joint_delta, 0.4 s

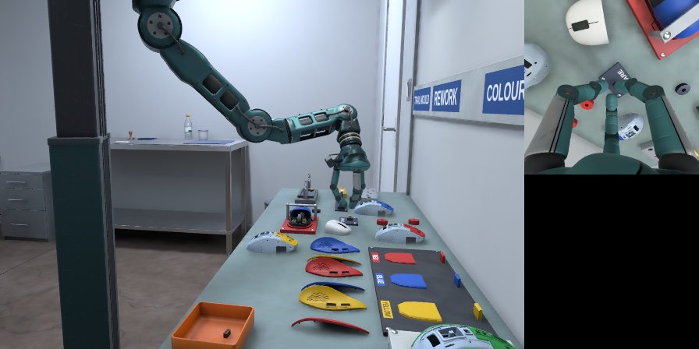R joints 0 39 63 -41 -101 -96, 579 -75 63, -1 0 -100, 5 100 0, 13, tips 0 -15 153, 12 7 152, -13 8 152. Torso joints 684. Base. Camera 75 -1167 325, 22 96 -15, 97 -23 0

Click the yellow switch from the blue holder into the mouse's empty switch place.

R478534436507519533501t500500499i500500500m500501500 B500500500
